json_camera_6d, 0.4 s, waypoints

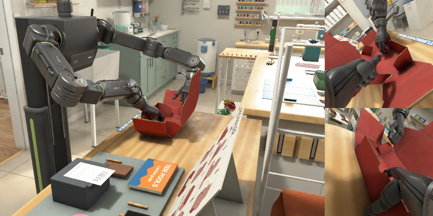R -48 74 1317, 1 94 35, 96 -10 26, 67, tips 13 -2 105, 20 78 105, 6 77 104, -8 34 54, -18 33 49. L 103 -20 1419, -10 93 36, 32 -32 89, 0, tips 54 -80 67, 19 -41 60, 4 -42 61, -10 -39 58, -24 -38 51. Base. Camera 535, 2 -94 -34
{"right": {"position": [-0.048, 0.074, 1.317], "rotation": [-0.281, -0.337, 0.899, 0.960, -0.104, 0.261], "gripper": 0.067, "thumb": [0.013, -0.002, 0.105], "index": [0.020, 0.078, 0.105], "middle": [0.006, 0.077, 0.104], "ring": [-0.008, 0.034, 0.054], "little": [-0.018, 0.033, 0.049]}, "left": {"position": [0.103, -0.020, 1.419], "rotation": [-0.941, -0.204, 0.270, 0.325, -0.317, 0.891], "gripper": 0.000, "thumb": [0.054, -0.080, 0.067], "index": [0.019, -0.041, 0.060], "middle": [0.004, -0.042, 0.061], "ring": [-0.010, -0.039, 0.058], "little": [-0.024, -0.038, 0.051]}, "base": [0.000, 0.000, 0.000]}

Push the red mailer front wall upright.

{"right": {"position": [-0.049, 0.082, 1.318], "rotation": [-0.278, -0.339, 0.899, 0.960, -0.077, 0.268], "gripper": 0.067, "thumb": [0.013, -0.001, 0.105], "index": [0.020, 0.079, 0.105], "middle": [0.005, 0.076, 0.106], "ring": [-0.008, 0.034, 0.055], "little": [-0.018, 0.033, 0.049]}, "left": {"position": [0.095, -0.007, 1.426], "rotation": [-0.940, -0.210, 0.267, 0.324, -0.319, 0.891], "gripper": 0.000, "thumb": [0.054, -0.080, 0.067], "index": [0.019, -0.041, 0.060], "middle": [0.004, -0.041, 0.061], "ring": [-0.010, -0.039, 0.058], "little": [-0.024, -0.038, 0.051]}, "base": [0.000, 0.000, 0.000]}
